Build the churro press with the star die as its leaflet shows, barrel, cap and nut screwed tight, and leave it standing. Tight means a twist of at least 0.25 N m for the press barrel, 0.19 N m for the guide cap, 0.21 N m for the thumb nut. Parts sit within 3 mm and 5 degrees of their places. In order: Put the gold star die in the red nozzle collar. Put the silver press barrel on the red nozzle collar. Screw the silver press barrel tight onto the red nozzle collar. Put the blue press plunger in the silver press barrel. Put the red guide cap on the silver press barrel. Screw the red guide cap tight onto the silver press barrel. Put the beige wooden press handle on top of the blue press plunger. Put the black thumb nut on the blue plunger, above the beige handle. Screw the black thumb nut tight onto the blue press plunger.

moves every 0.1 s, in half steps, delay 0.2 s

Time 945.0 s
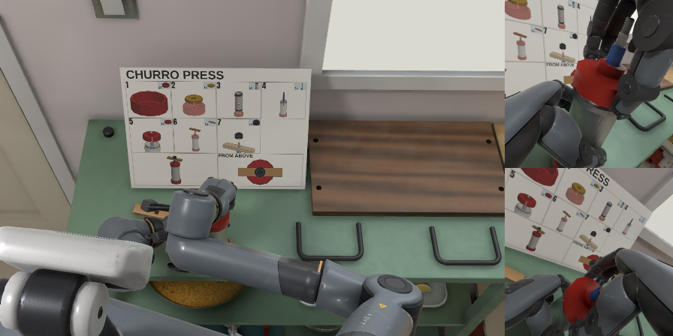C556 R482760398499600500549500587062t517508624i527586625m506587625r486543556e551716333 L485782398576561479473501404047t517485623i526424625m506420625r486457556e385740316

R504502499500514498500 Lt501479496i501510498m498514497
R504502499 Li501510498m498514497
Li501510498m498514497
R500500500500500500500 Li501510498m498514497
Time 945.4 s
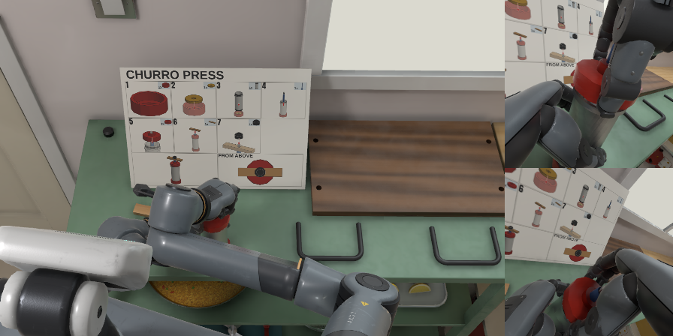C556 R482760398499600501562500578062t517508624i527586625m506586625r486543556e546718334 L485782398576561480473501404047t517485623i526424624m506420625r486457556e385740315

Li501510498m498514497
Li501509499m498514497
Li501509499m498514497
R500500500500500500500 Li501509499m498514497
Li501510498m498514497
Li501510498m498514497
Li501510498m498514497
Li501509498m498514497
R502500500t500512500i500495500m500494500 Li501509499m498514497
R504502499498498498500t500501500i500499500m500499500 Li501509499m498514497
R504502499498488498500t500499500i500501500m500501500 Li501510499m498514497
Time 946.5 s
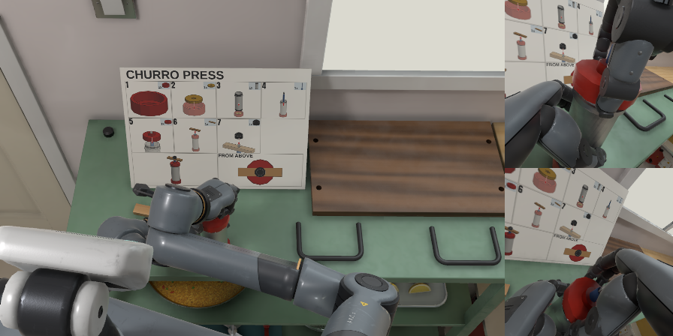C556 R482760399499600501562500578063t517507624i527586625m506587625r486543556e546718334 L485782398576561479473501404047t517485623i526424624m506420625r486457556e385740315

R504502499500470498500t500499500i500502500m500502500 Li501510498m498514497
R502502502500448498500t499499500i500503500m500503500 Li501510498m498514497
R502502502498422500500t499499500i500503500m500503500e571458486 Li501509498m498513497
R502500502498404500500t499494500i501506500m500507500r500499503 Lt501480497i501509499m498513497
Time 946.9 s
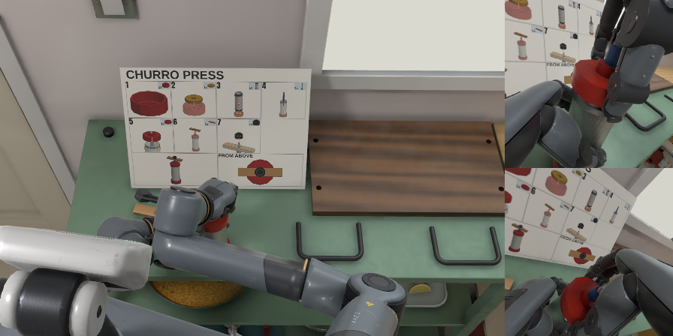C556 R482760398500600500544500590068t518504624i527588625m506588625r486543556e552715333 L484782398576561480473501404047t517485623i526425624m506420625r486457556e385740315

R502498500500398500500t499494500r500499505 Li501509499m498513497
R498498500500398502500r500499505e564434485 Lt502479496i501509498m498513497
R498498500500398502500t500499500r500499505 Lt502478496i501509498m498513497
R498498500500402502500i500501500r500499505 Li501509498m498513497
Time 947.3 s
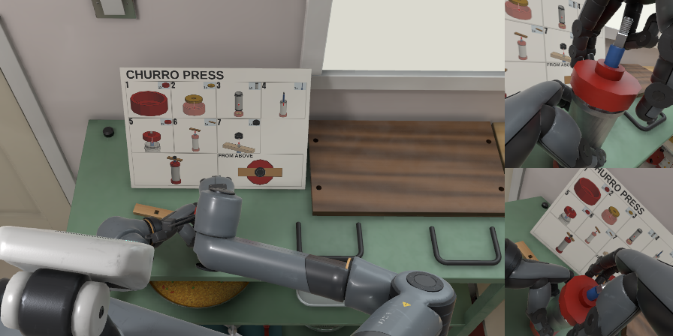C556 R482761398501600500473501596080t516498624i528594625m506595625r487542560e567703330 L484782398576562480473501404047t516485623i526425624m506420625r486457556e385740315

R498498500498410502500r500499504 Lt502477496i501509499m498514497
R500498500498416502500r500499503 Lt502476496i501510499m498514497
R500496502500422502500 Li501510499m498514497
R501496504500430500500 Li501510499m498514497
